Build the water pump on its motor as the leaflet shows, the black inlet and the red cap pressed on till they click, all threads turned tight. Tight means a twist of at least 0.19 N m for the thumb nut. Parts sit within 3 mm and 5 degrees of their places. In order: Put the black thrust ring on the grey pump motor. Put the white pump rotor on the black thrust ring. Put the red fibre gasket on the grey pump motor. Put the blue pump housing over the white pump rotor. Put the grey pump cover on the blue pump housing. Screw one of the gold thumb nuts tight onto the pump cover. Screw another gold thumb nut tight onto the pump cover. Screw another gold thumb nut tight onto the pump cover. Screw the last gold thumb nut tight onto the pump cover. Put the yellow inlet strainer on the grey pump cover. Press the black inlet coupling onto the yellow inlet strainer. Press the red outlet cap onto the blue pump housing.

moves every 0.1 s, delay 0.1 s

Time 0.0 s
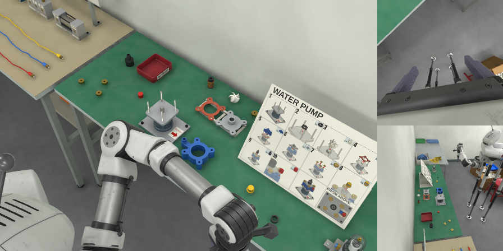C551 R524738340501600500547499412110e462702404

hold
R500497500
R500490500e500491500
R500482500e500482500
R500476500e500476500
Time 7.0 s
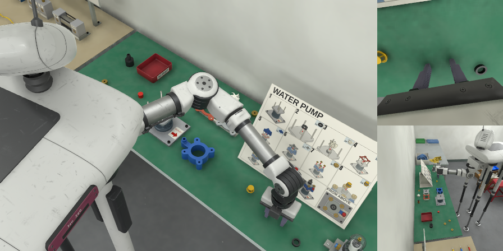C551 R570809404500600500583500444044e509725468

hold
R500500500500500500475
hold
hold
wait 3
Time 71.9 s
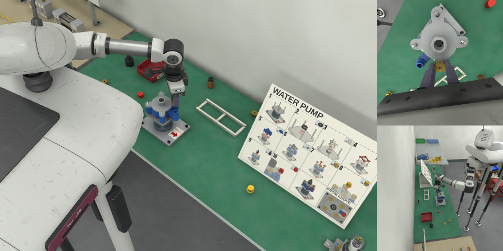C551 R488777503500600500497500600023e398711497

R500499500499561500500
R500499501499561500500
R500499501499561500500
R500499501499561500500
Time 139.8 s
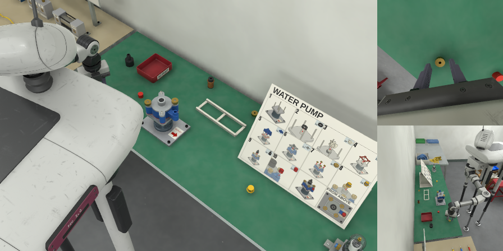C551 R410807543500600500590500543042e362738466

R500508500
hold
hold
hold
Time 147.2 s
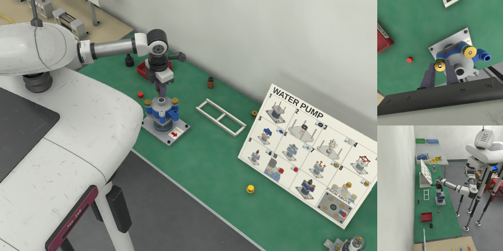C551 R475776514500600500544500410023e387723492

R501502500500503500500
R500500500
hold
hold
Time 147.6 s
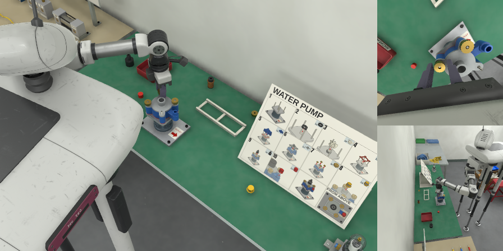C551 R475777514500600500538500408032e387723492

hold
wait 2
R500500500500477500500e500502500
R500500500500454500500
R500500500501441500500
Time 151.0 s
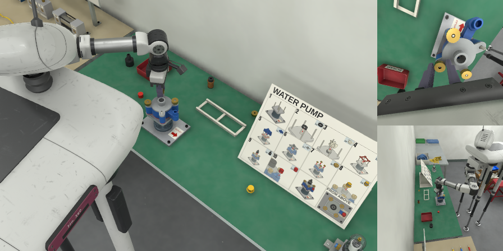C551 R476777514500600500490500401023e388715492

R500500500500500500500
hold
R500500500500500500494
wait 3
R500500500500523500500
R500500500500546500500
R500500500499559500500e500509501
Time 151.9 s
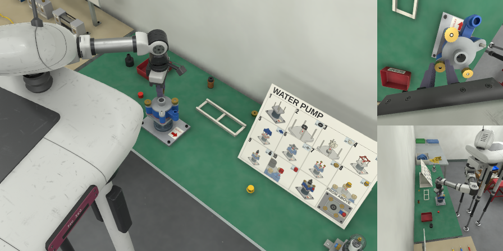C551 R476777514500600500462500408023e388715492

R500500500499560500500
R500500500499560500500
R500500500499560500500
R500500500499560500500
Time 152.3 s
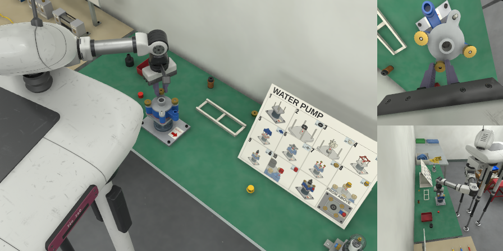C551 R475777514500600500406500465023e387718492

R500500500499561500500
R500500500499561500500e499505500
R500500500499560500500
R500500500499560500500
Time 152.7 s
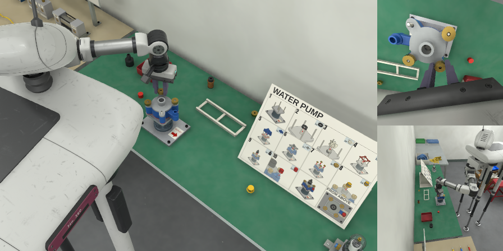C551 R475777514500600500411500545023e387719492

R500500500499560500500
R500500500499561500500e499506500
R501500500499561500500
R501500500499560500500
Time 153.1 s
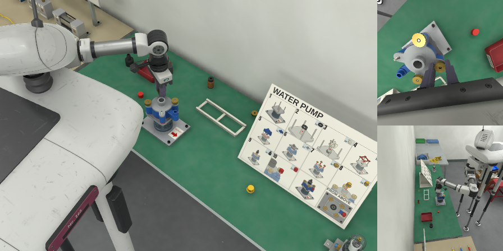C551 R475777514500600501473499596023e387721492

R501500500499560500500
R501500500499560500500
R501500499498561500500
R501500499498560500500e501506501
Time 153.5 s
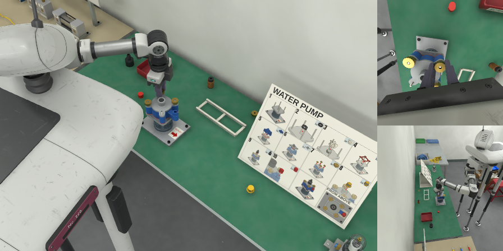C551 R475777514500600501553499585023e387721492

R501500499498560500500
R500500499499560500500
R500500499499561500500
R500500499499561500500e501504501
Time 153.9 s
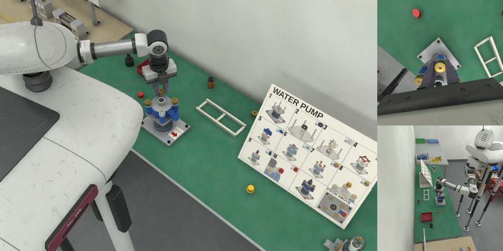C551 R475777514500600501598500519023e387723492

R500499499498561500500
R500499499498560500500
R500499499499560500500
R500499499500560500500
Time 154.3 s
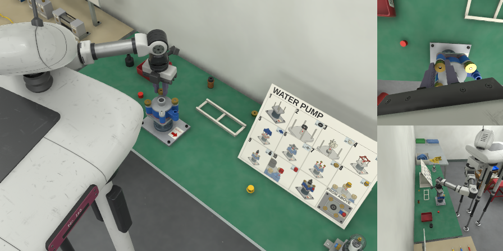C551 R475777514500600500580500440023e387724492

R500499499499557500510
R500499499499538500509e501504500
hold
R500499499500503500500
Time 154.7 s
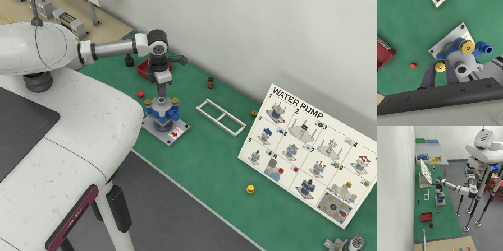C551 R475777514500600500538500407023e388725492

hold
R500500500
hold
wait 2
R500500500500477500500
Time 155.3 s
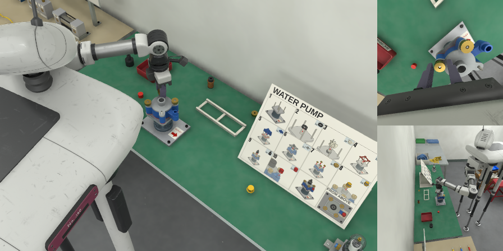C551 R475777514500600500538500407032e388724492

R500500500500454500500
R500500500501440500500
R500500500501440500500
R500500500501440500500
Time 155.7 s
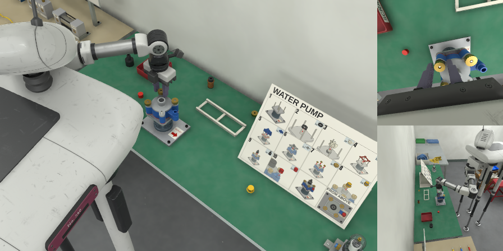C551 R476777514500600500584500445032e387724492

R500500500500440500500
R500500500500439500500e500500500
R500500500500439500500
R500500500501440500500
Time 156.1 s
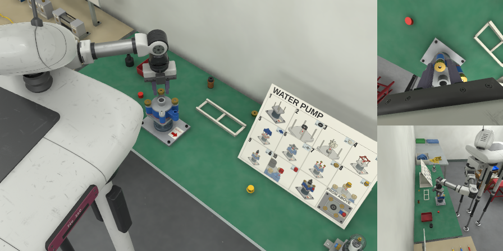C551 R476777514500600500594500534032e387723492

R500500501501440500500
R500500500500440500500
R500500500500440500500e500499500
R500500500500440500500
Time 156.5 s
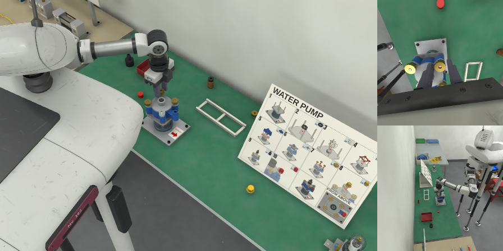C551 R476777514500600500539500592032e387721492

R500500500501440500500
R500499500501439501500
R500500500500439501500e502499501
R500500500500440500500
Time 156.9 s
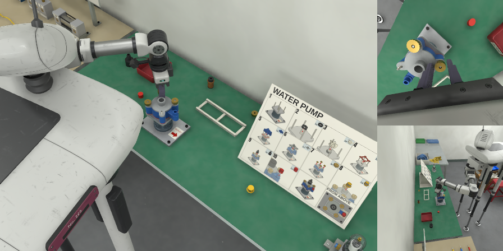C551 R476777514500600500467500595032e387720492

R500500500501440500500
R500499500501440500500
R500500500501440500500e500498500
R500500500501440500500
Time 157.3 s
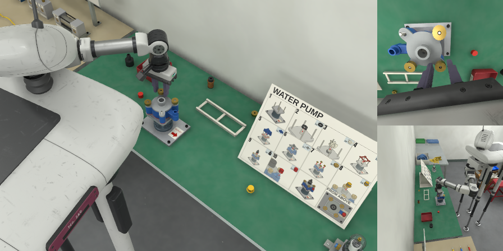C551 R476777514500600500405500531032e387719492

R500500500501440500500
R500501500500439500500
R500500500500439500500
R500500500500440501500
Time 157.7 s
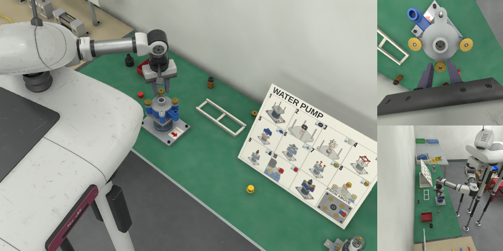C551 R476777514500600500409500459032e387718492

R500500500501440501500
R500500500501440500500e501498500
R500500500501444500486
R500500500500463500500
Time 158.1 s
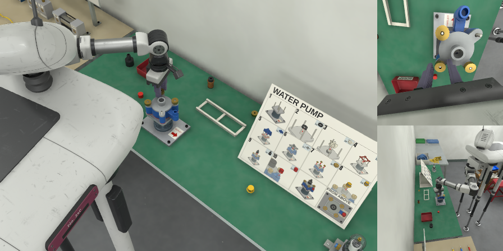C551 R476777514500600500467500405032e388716492

R500500500500484500500
hold
hold
R500500500500500500500
R500500500500500500494
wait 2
R500500500500523500500
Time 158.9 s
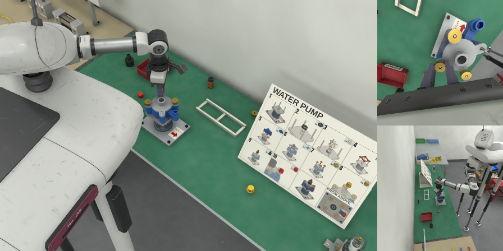C551 R476777514500600500490500400023e388716492

R500500500499546500500
R500500500499559500500
R500500500499560500500e498508500
R500500500499560500500
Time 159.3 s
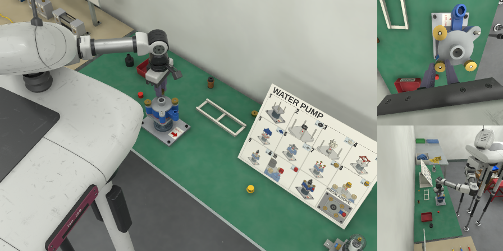C551 R476777514500600500436500423023e387717492

R500500500499560500500
R500500500499560500500
R500500500499561500500
R500500500499561500500
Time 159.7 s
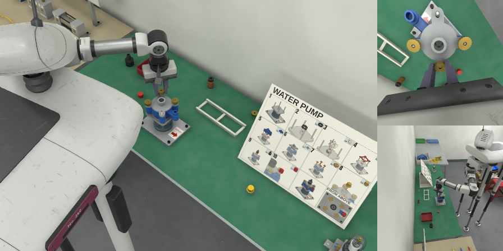C551 R475777514500600500401500485023e387718492

R500500500499560500500e499505500
R500500500499560500500
R500500500499560500500
R501500500499561500500
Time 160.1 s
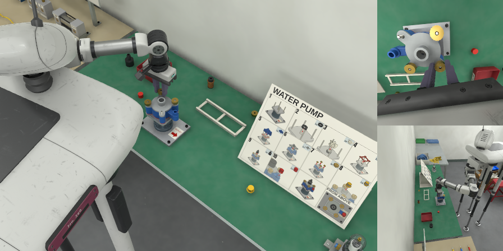C551 R475777514500600500429500570023e387720492

R501500500499561500500e501506501
R501500500499560500500
R501499500499560500500
R501499500499560499500
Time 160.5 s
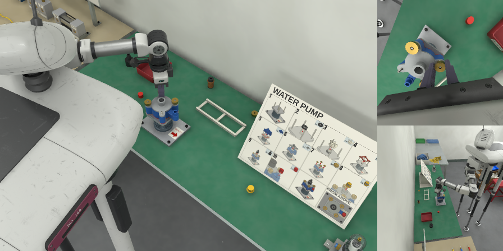C551 R475777514500600501503499600023e387721492

R501499499498561500500e499504500
R501499499498561500500
R501499499499561500500
R501499499499560500500
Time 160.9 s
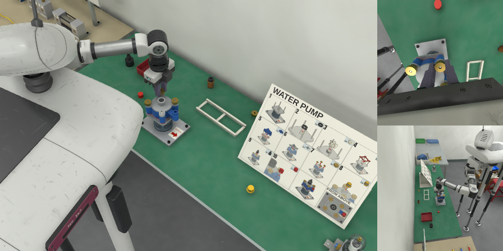C551 R475777514500600500576500565023e387722492

R500499499499560500500
R500499499499560500500
R500499499498561500500e501505501
R500499499498561500500
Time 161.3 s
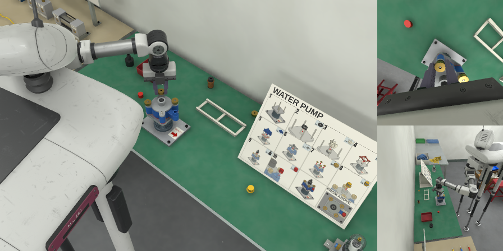C551 R475777514500600501599500488023e387723492

R500499499499560500500
R500499499499560500500
R500499499499557500510
R500499499499538500509
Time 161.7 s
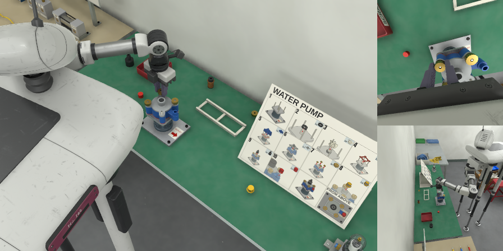C551 R476777514500600500558500419023e388724492

R500499499500516500500
hold
hold
hold
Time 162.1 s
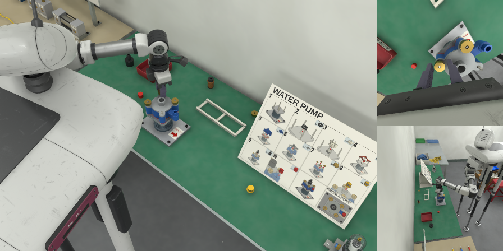C551 R476777514500600500538500407032e388724492

hold
hold
R500500500500477500500
R500500500500454500500e499501500
R500500500501441500500
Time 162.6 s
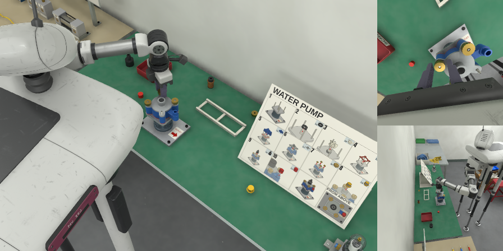C551 R476777514500600500563500422032e388723492

R500500500501440500500
R500500500501440500500
R500500500500439500500e499501500
R500500500500440500500
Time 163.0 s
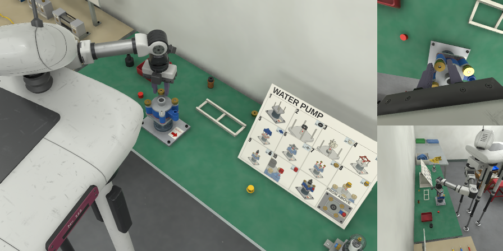C551 R475777514500600500600500493032e387723492

R500500501500440500500
R500500500501440500500
R500500500501439500500
R500500500501440500500
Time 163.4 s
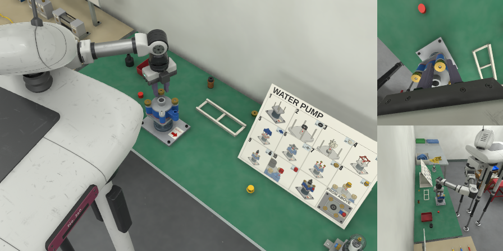C551 R476777514500600500579500561032e387722492

R500500500500440500500e500500500
R500500500500440500500
R500500500500439500500
R500500500501439500500
